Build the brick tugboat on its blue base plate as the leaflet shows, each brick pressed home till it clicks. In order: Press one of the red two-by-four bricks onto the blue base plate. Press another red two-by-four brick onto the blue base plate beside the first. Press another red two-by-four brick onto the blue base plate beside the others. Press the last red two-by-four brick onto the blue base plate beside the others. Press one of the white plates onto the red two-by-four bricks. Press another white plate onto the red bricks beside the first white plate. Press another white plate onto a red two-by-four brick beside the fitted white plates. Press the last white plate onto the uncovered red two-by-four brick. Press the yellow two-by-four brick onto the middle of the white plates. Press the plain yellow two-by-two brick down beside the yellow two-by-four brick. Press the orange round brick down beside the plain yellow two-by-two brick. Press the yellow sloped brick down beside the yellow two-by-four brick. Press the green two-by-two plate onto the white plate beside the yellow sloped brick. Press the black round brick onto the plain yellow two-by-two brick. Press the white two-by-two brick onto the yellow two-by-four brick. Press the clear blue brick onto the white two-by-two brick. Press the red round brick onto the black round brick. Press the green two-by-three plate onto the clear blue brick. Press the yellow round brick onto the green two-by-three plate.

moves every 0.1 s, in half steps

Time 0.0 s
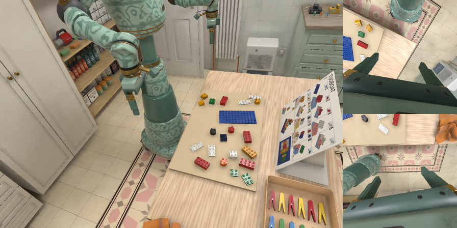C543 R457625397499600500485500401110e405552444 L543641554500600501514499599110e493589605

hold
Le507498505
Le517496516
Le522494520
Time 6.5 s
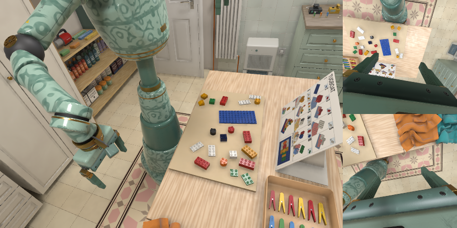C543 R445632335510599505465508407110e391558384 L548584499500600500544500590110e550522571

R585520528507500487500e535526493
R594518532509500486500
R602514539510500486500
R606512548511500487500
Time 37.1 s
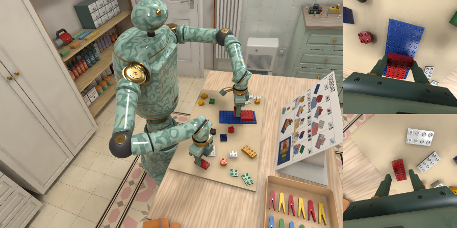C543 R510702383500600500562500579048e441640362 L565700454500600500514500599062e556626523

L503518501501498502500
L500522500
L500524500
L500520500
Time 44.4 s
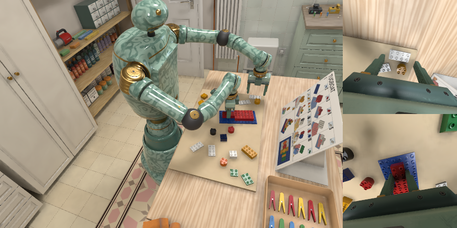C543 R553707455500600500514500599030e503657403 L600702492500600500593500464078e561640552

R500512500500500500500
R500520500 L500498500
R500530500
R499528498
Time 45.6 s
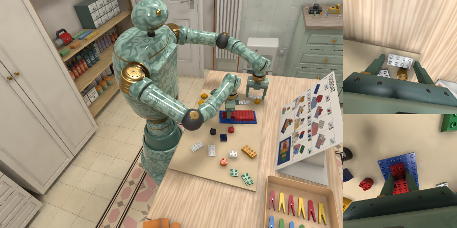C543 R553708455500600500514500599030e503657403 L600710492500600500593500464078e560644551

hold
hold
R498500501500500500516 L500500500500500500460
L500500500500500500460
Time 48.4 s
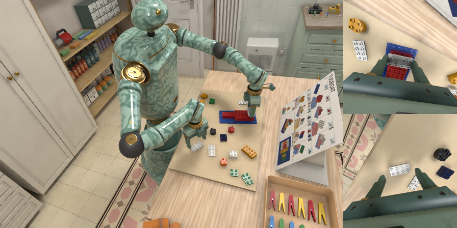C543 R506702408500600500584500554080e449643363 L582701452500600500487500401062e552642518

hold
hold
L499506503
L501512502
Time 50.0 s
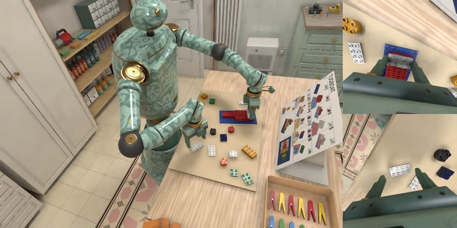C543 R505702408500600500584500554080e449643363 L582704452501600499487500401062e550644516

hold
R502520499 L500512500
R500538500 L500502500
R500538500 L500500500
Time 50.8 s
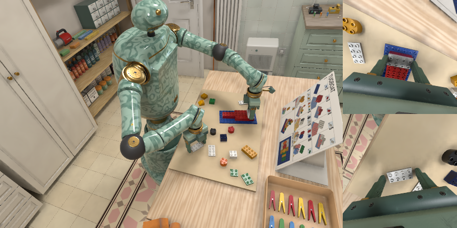C543 R506711408500600500585500553080e448647364 L582704452500600500487500401062e551644517

R500500500500500500500
hold
R499500503500500500460 L498500501500500500516
R499500503500500500460
R500500500500500500460
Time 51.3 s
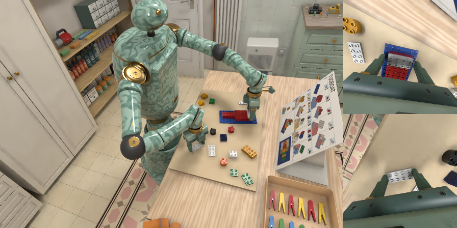C543 R506711408500600500584500554063e449647364 L582704452500600500487500401078e551644517

R500498500500500500490 L500498500
R504486503500498500490 L500490500
R512462510500492500490 L500478500
R533452524500484500500 L504464512
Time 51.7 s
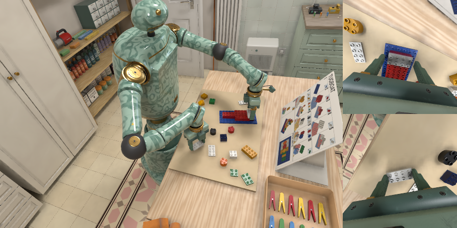C543 R507707409500600500583500556063e450646364 L582702452500600500487500401078e551643517

R563464544500474500500 L511454530500498500500
R584478558500468500500 L522460554500494500469e530476554
R591486563500468500500 L532472574501492502500
R589492562499468498500 L533482584501492502500
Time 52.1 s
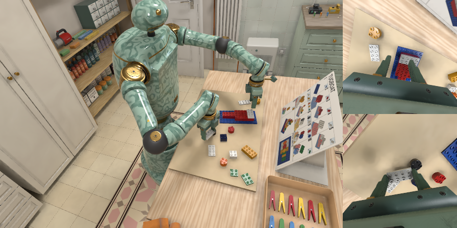C543 R524701420499600500569501573063e471648371 L587694462500600500491500400047e557639529

R588494560499466498500 L534486586500492500500
R588494560501468497500 L533488584500490500500
R591494561501468497500 L534490586501490502500
R591492563499466498500 L534490586501492502500
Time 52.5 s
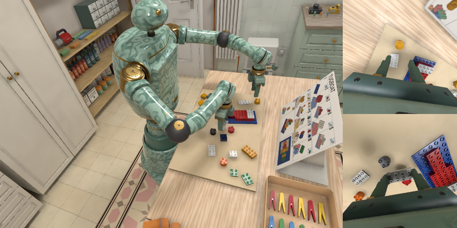C543 R544700433499600500548500588063e491650384 L594691481500600499498499400047e561638546

R591492563499466498500 L533492584501492502500
R591494561501468497500 L527496569502492499500
R590496559501468497500 L519506549502494499500
R576502551501472497500 L509508527
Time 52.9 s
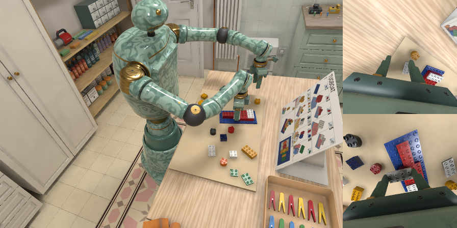C543 R564699447499600500524500597063e507649404 L600691497500600500503500400047e561638557

R557512536501478497500 L504504512
R533514519501486497500
R512506505
R502502499
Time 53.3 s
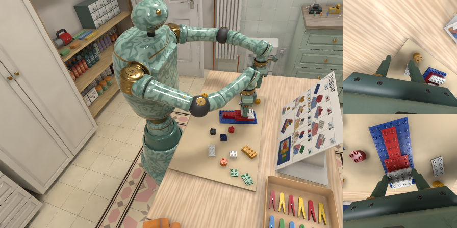C543 R572701453499600500513500599063e511649414 L601691498500600500503500400047e561638558

hold
hold
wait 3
R497498499
hold
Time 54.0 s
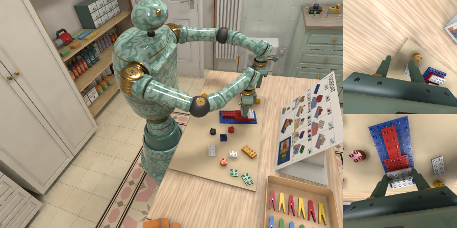C543 R572701453500600500513500599063e511650414 L601691498500600500503500400047e561638558

hold
hold
R499508498
R501516497
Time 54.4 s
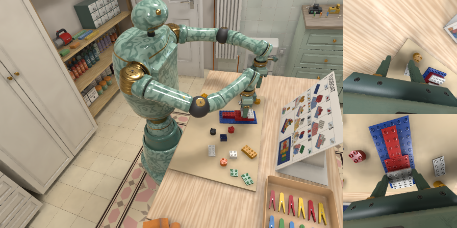C543 R572702452500600500513500599063e511650414 L601691498500600500503500400047e561638558

R502514499499502498500
R502508499
R500502500
R498500501
R498502501
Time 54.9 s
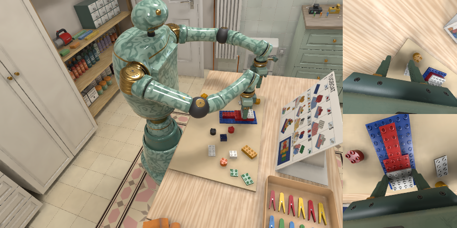C543 R573704452501600500514500599063e511651414 L601691498500600500503500400047e561638558

R497502499
R499506498
R500512500
R500522500
R500530500
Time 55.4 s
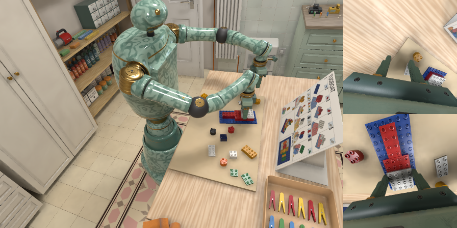C543 R573704452501600500514500599063e511651415 L600691498500600500503500400047e561638558

R499532498
hold
hold
R499514498
R499502498499500503516
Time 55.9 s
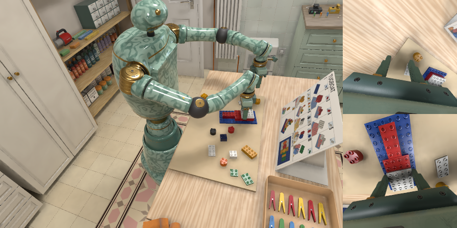C543 R573705452500600500514500599064e510652415 L600691498500600500503500400047e561639558

R499500498
R498498501
hold
R498494501
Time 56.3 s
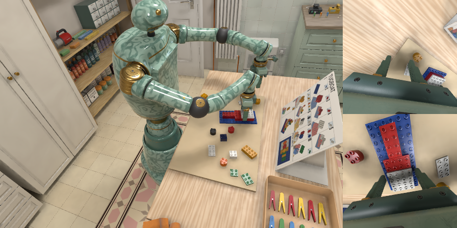C543 R572705452500600499514501599079e511652415 L600691498500600500503500400047e561638558

R500484500
R496472497
R478462480
R458460459
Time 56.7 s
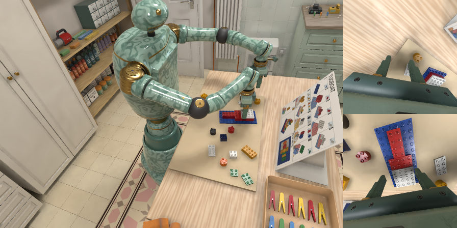C543 R569698449500600499514501599079e510649411 L601691498500600500503500400047e561638558

R441476438502498499500
R430496426
R424506423
R424508423499498503500
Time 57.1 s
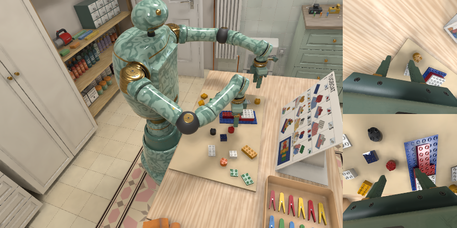C543 R554697433501600500513500599079e498650392 L601691498500600500503500400047e561638558

R424506423e425510429
R423506421
R423506421501498502500
R424508423
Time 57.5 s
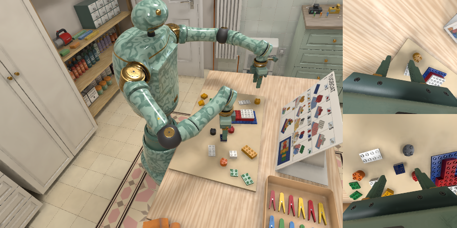C543 R538698416501600500511500599079e481651377 L601691498500600500503500400047e561638558

R424508423498498501500
R428510427
R443516442
R462518461
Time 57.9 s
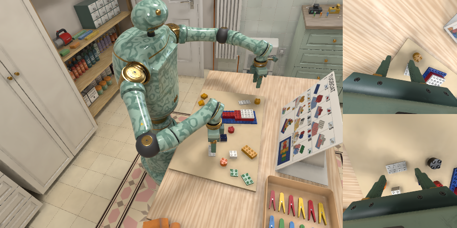C543 R524701402501600500510500599079e461650368 L600691498500600500503500400047e561638558

R484512481
hold
R498500501
hold
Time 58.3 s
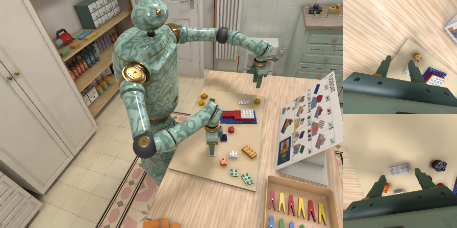C543 R523702400500600500510500599079e459650367 L601691498500600500503500400047e561638558

R498502501
R500518500500498500500
R500534500
R500536500
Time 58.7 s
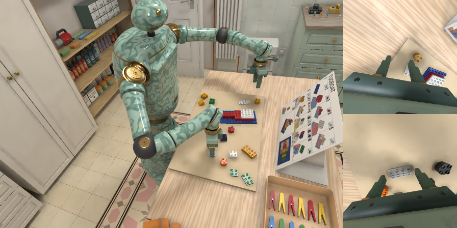C543 R523707400500600500510500600079e458652368 L601691498500600500503500400047e561638558

R498530501
R498518501
hold
R500502500
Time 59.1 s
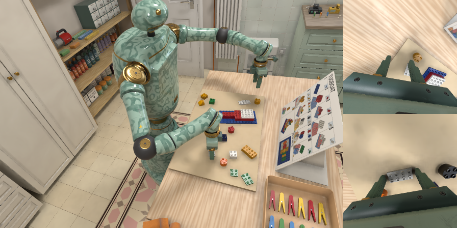C543 R523711400500600500510500600079e458654368 L601691498500600500503500400047e561638558

R500500500500500500460
R498498501500500500460
R498498501500500500460
R500500500500500500490
